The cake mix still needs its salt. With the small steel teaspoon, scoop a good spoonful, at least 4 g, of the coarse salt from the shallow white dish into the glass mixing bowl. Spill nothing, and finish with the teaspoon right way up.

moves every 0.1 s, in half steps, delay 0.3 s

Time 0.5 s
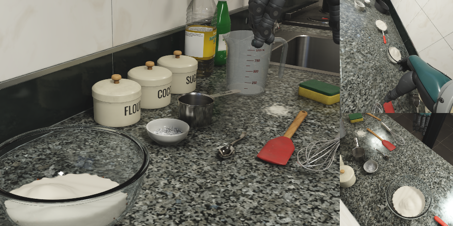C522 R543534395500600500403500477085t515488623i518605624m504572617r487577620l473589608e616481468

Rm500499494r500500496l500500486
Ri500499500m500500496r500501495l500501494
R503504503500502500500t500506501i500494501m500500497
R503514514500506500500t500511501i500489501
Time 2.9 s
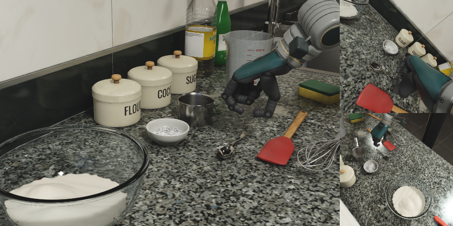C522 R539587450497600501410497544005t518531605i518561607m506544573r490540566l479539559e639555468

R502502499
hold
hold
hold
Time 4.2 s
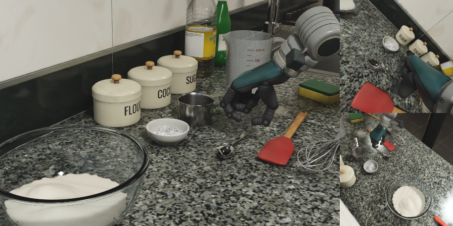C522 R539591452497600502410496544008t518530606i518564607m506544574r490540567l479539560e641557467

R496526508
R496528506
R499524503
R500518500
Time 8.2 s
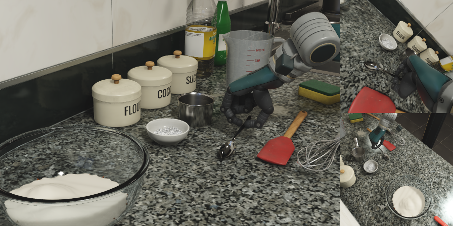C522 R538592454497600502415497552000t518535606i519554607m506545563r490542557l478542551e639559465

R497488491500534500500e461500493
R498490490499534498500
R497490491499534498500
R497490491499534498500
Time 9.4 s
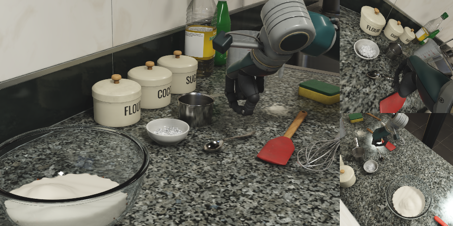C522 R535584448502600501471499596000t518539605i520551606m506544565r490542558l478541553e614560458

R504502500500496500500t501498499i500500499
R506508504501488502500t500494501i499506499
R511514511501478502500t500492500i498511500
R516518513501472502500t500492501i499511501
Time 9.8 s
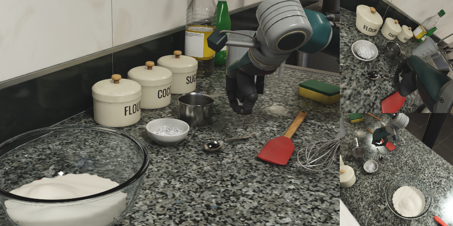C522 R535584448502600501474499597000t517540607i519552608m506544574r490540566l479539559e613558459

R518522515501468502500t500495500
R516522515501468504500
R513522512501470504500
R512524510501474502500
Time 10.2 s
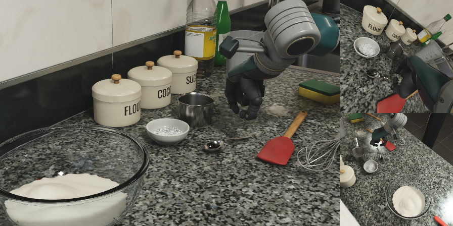C522 R537587451501600502460498592005t517532607i518561608m506544574r490540566l479539559e620556463

R509522507501482502500
R505520502501492502500
R504512499
hold
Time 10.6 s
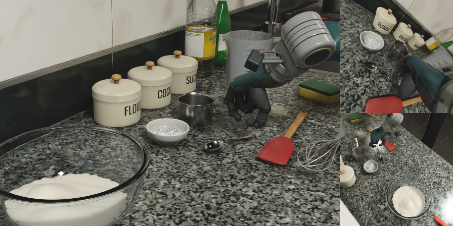C522 R539593454498600503441497581008t517530607i518564608m506544574r490540566l479539559e631553468

R502500499500500500500
hold
hold
hold
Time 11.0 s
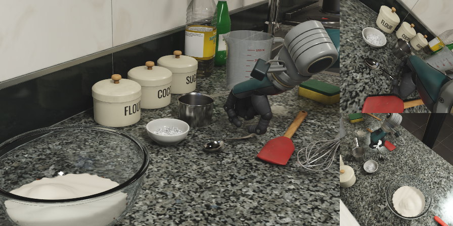C522 R540596455498600503438496578008t517530607i518564608m506544574r490540566l479539559e633554468

hold
R501504497
R500512496
R501516497
R501516497
R501516497
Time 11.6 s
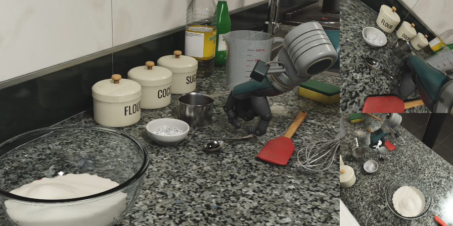C522 R540597455498600503438497578008t517530607i518564608m506544574r490540566l479539559e633554468

R501514497
R504510499
R504506499500498500500
hold
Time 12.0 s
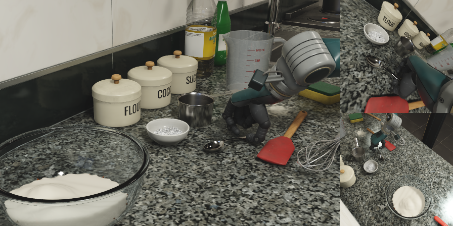C522 R539601454498600503438497578008t517530607i518564608m506544574r490540566l479539559e633556466

R502502499500500500500i499500499
Rt500499500
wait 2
R502498499t500500501
Rt500504501i500496501
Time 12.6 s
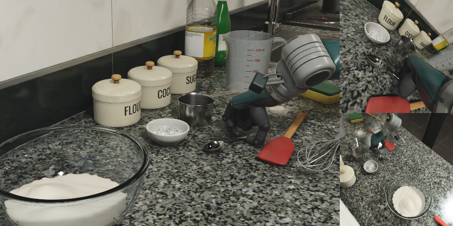C522 R539601454498600503437497578009t517530606i518564607m506544574r490540566l479539559e634556466

hold
Rt500504500i501495500
Rt500503500i501495500
Ri501495500
Ri500495500
Rt500502500i500495500
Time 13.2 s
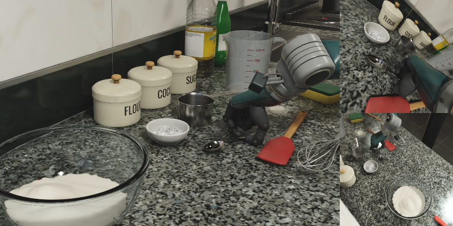C522 R539601455498600503438497578003t518533607i518560608m506544574r490540566l479539559e634556467

Rt500501500i500499500
Rt500500499i500498499m500500499
Rt501503497i501496497m500500497r500500498l500501498
Rt501504497i501495497r500500497l501500497
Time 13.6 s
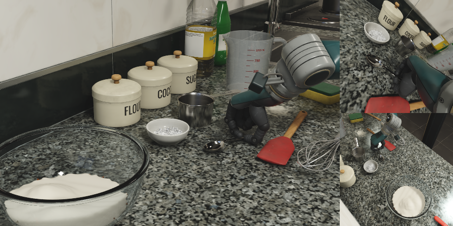C522 R539601455498600503438497578000t518535607i519555608m506544574r490540566l479539559e634556467

Rt501505498i501495498m500500497l501500497
Rt500504499i500496499m500500497r500500497l501501497
Rt500503499i500497499m500500497r500500497l500500498
Rm500500497l500501498
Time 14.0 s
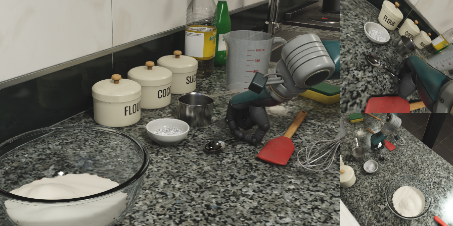C522 R539601455498600503438497578000t518536605i519554607m507544572r490540564l479539558e634556467

Rm500500497r500501498
R503496497
R503490497500502500500
R502478499
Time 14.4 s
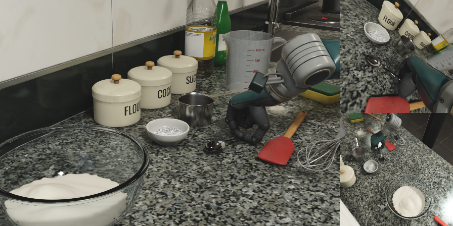C522 R539601455498600503437497578000t518536606i519553608m507544568r490540560l479539555e634556467

R499470498500504500500
R499464498500506500500
R499462498500508500500t501504498i501497499
R497464497500514500500t501505498i501496499m500501499r499501499l500501499
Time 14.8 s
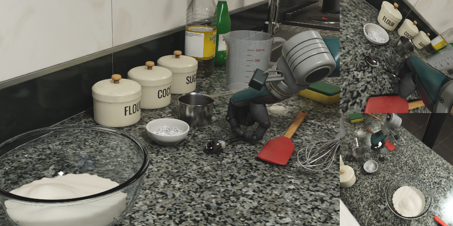C522 R540599454498600503438497579000t518536606i519553607m507544566r491541559l479540554e633556467

R494470496499520498500
R492476495499524498500t501507497m500501498r499501498l500501498
R489480493499530498500
R488484492499532498500i500496498m500500498r500501498
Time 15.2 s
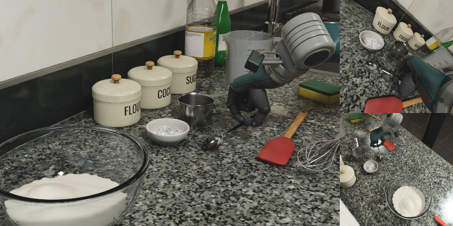C522 R539592454498600502444497583000t518536606i520552607m507544566r490541559l479541554e630555467

R488484492501534497500r500501498l500500499
R488484492499534498500i501495497e449502478
R486484490499532498500t501505498m500500499e449470495
R486484490499532496500e447426518
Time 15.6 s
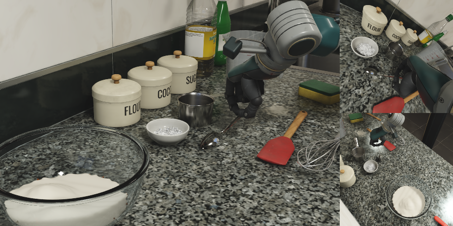C522 R536587453500600502463499593000t518538606i519552608m507545564r490542557l478542552e620557463

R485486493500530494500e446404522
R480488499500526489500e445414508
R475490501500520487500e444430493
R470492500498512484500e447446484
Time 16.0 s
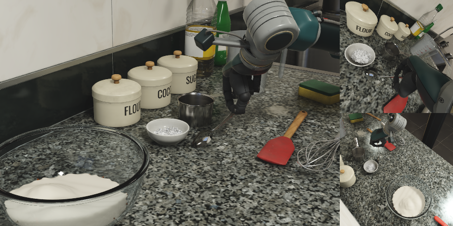C522 R533584451503600501487499599000t518539606i520552608m507545563r490543556l478542551e608550462

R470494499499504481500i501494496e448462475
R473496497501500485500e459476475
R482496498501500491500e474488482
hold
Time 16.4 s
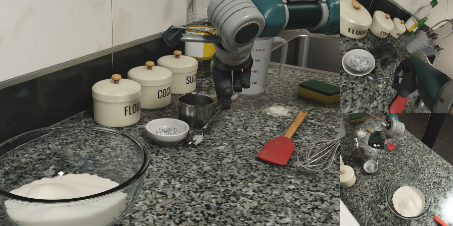C522 R527582451513599500503500600000t518539606i520552608m507545563r490543556l478542551e596535461

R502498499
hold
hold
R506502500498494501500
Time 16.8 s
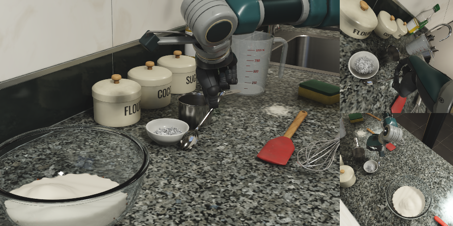C522 R523582451521598500503500600000t518539605i521551608m507545563r490543556l478542551e590531457

R513506500497486503500
R524512502496478506500
R531518503494472507500
R534520504492468507500t501504499i499493495
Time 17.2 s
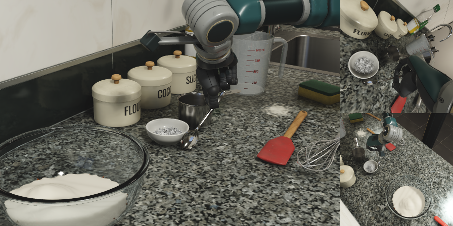C522 R523582451520598500501500600000t518539605i521551608m507545563r490543556l478542551e591531457

R533520503493466509500
R530522501493466509500t500504499i500496498
R527526503492466507500t501504498i501495497
R520522501494474507500
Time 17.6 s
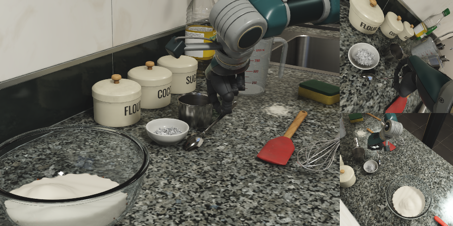C522 R529586452516599499481504598000t518540605i520550607m507545563r490543556l478542551e600529465

R511510500497488503500t501504498
hold
R501498497
R501500497501500502500i501496497
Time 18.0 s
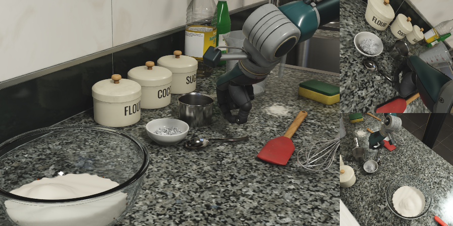C522 R534591453510599498458506591000t518540605i519550608m507545563r490543556l478542551e611523471

R502502493503504507500t500499500i500502499m500499503r500499502l500499501
R500508489506508511500t500493502i499510500m500499507r500499504l501499503
R499514485507508514500t500489501i498514500m500498508r500498509l501498507
R498518484507508514500t500491502m499500508
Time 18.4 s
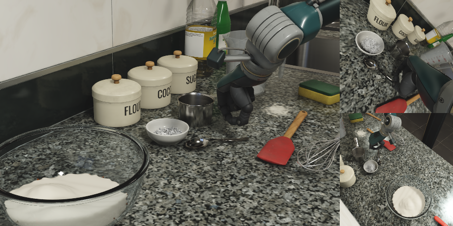C522 R533592453510600498457506590000t518540605i519550608m507545563r490543556l478542551e611523472

R501514491505506509500t500495500
R501510497m500500502r500500502l500500502
Rm500500501
Rm500500501l500500501
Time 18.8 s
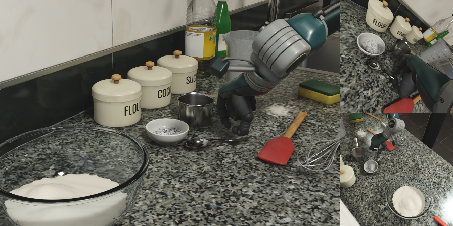C522 R533595451500600502462498593007t517531606i518563608m507543571r490541564l479539557e610526471

hold
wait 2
R501500497503500501500t500503500i500497500
R499504498506500504500t500502499i500498499m500500499
R497508497510500505500t500500499i500500501m500501500
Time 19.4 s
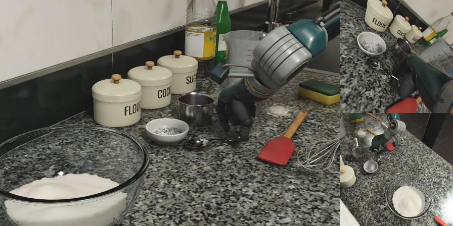C522 R532596450499600503463497593009t517529606i517565608m506543574r490541566l478539559e609526470

R497510497513500506500t500499500i500499500
R497512497513500506500t500502499i500497499m500500499r500500499l501500499
R500512500t500499501i500499500m500499500r500499500l501500500
R502510499t500501500i500499500m500500501
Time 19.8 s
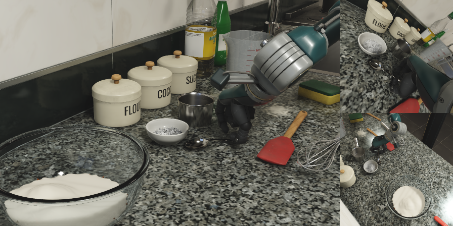C522 R531598451497600509463491593008t517531606i518564608m506544574r490541566l478539559e608528469

R503508497t500502499i500498499m500500499r500500499l500500499
R503506497t500500501i500500499m500500501r500500501l500500501
Rt500500501i500501500m500500501r500500501
Ri500501501r500500501l500500501
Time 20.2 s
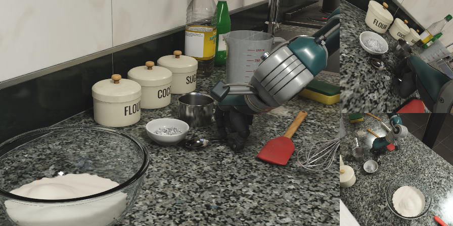C522 R531600451495599513464486592006t517531606i518562608m506543574r490540566l479539559e607530468

R502500499
hold
Rt500499502
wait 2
R502498499t500503501i500497500
Rt500504500i500495500
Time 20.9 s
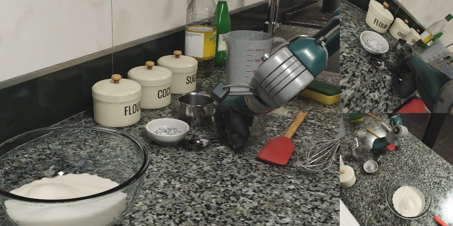C522 R531601450495599513464486592005t517533606i518563608m506543574r490540566l479539560e606531468

hold
R504498499i500495500
Ri500495500
Rt500501500
R502498499t500498500i500499499
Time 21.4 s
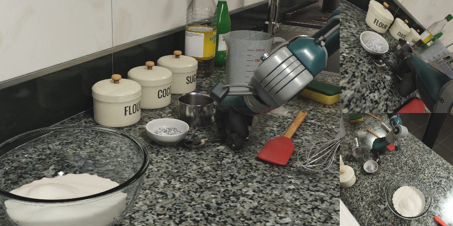C522 R531601451495599513464486592000t517536606i518558608m506543574r490540566l479539560e606530468

Rt501500499i501497498m500500499r500500499l500500499
Rt501503497i501495497m500500497r500500497l501500497
Rt501505497
Rt500506497m500500497r500500497l501501497
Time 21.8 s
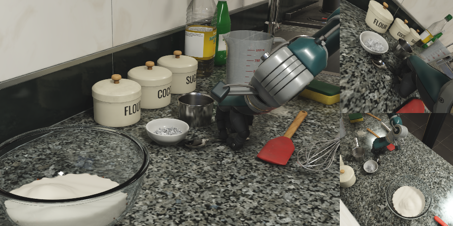C522 R531600451495599513464486592000t517536607i519556608m506543574r490540566l479539560e607530468

Rt500503499i500497499m500500497r500500497l501500497
Rm500500497r500500497l500500498
Rm500500497r500500497l500500498
Rm500500497r500501498l500501499
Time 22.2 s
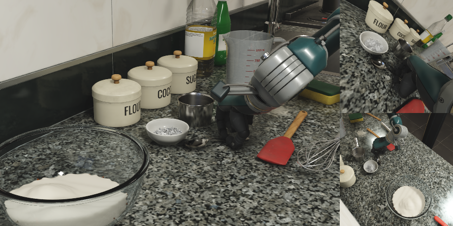C522 R531600451495599513464486592000t518537605i519554607m506543571r490540563l479540556e607530468

R504498499
R506496500
R509490501
R511484502
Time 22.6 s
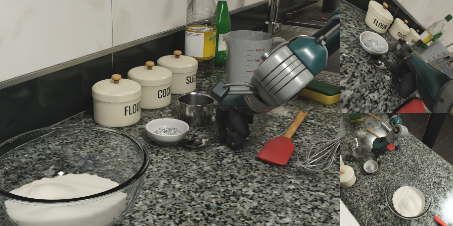C522 R531600451495599513464486592000t518537605i519554608m507543567r490540560l479540554e607530468

R513480501
R516476503
R515470501
R513466501t501504499i501497498m500501500r500501499
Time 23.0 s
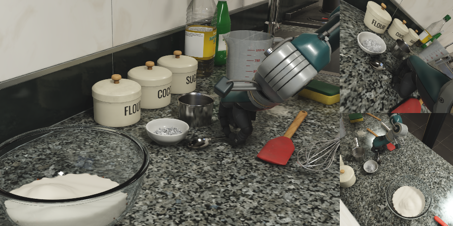C522 R532598451495599513464486592000t518537605i519553608m507543566r490541559l479540554e608529469

R511464500i501496498m500501499l500501499
R506464500t501505498i501495498m500501498r500501498l500501498
R504472500
R504482499
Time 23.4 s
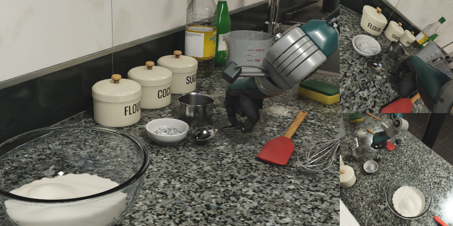C522 R535592452495599513464486592000t518537606i519553608m507544566r490541559l479540554e610526471

Rm500500498r499501498l500500499
hold
hold
R493494498499508496500
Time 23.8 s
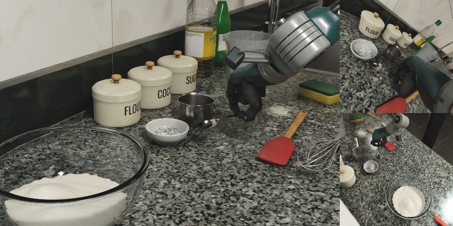C522 R536587452495599513464486592000t518537606i519553608m507545564r490542557l479541552e612523472

R482490498499514492500
R469486497499522485500
R461484498499528481500
R458482496499530481500
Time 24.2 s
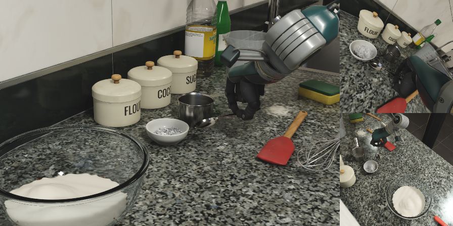C522 R534586452497599513467487594000t518537606i519553608m507545563r490542556l478541551e611524471

R460484496499530479500
R464486496498526477500e432498449
R469488497499522475500e432466451
R480486499502514471500e440450454
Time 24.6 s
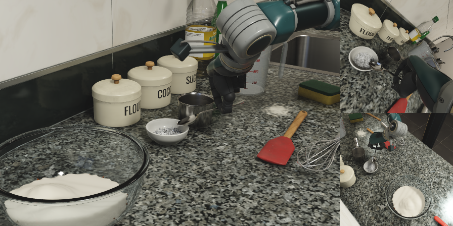C522 R526583452514599510485492599000t518537606i519553608m507545563r490542556l478541551e598531463

R491488499501504468500e447450456
R496490501500500466500e450458451
R498492501500500466500e452470445
R500496500501500468500e458484445
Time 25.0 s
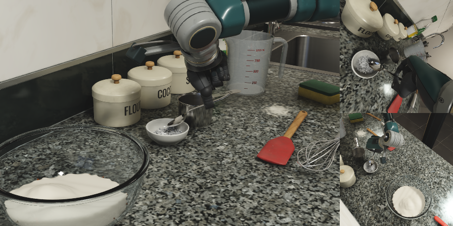C522 R521581451535593506498495600000t518537606i519553608m507545563r490542556l478541551e584526452

R500502500501500474500e466494449
R497508499500500487500
R495514498
R489514500500500504500
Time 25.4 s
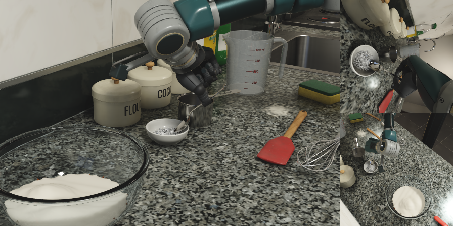C522 R521580451559580505497496600000t518537606i519553608m507545563r490542556l478541551e573519439

R480508499502500510500
R476506498501498515500
R478508500501498519500
R487512500500500523500
